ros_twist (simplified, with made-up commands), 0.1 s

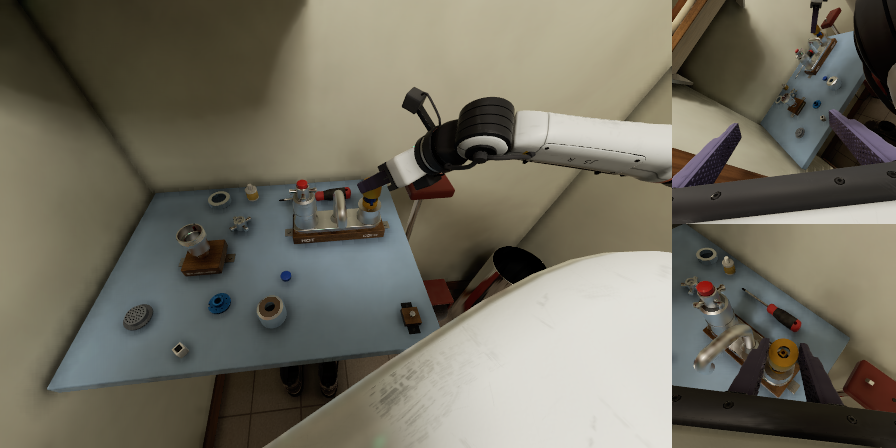R 481 -329 145, 67 10 -74, 15 -99 0, 42. L 205 315 331, 70 -60 -38, -68 -42 -60, 128. Base. Head -30 48. Camera 138 -39 498, 58 -33 -74, -50 -87 0

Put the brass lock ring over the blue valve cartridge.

right_twist: {linear: {x: 0.001, y: 0.001, z: -0.031}, angular: {x: 0.00, y: 0.00, z: 0.00}}
right_gripper: {position: 0.029}
left_twist: {linear: {x: 0.000, y: 0.000, z: 0.000}, angular: {x: 0.00, y: 0.00, z: 0.00}}
left_gripper: {position: 0.128}
cmd_vel: {linear: {x: 0.000, y: 0.000}, angular: {z: 0.00}}
head: {pan: 0.00, tilt: 0.00}
